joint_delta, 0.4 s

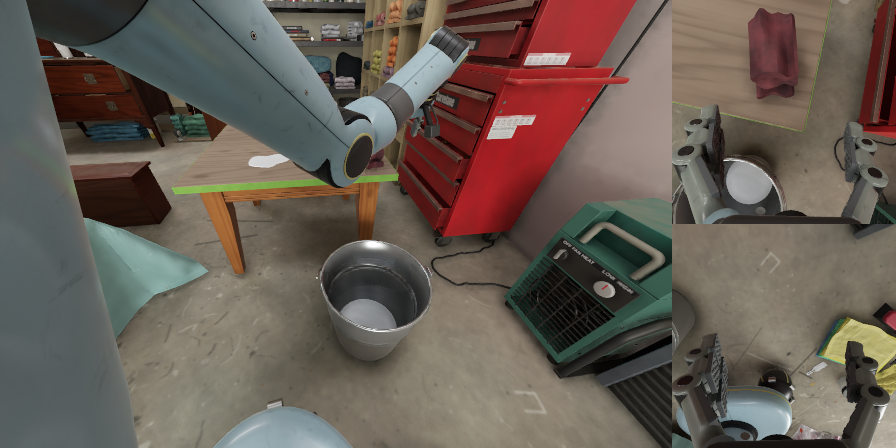R joints 54 0 78 0 -114 0, 623 -241 505, -3 0 -100, 0 -100 0, 104. L joints 62 7 68 -24 -93 55, 721 417 577, 24 51 -83, 90 -44 0, 104. Torso joints 108. Head 46 39. Camera 154 62 785, 54 56 -63, 72 -69 0

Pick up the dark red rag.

L523531441520529516501 E500501
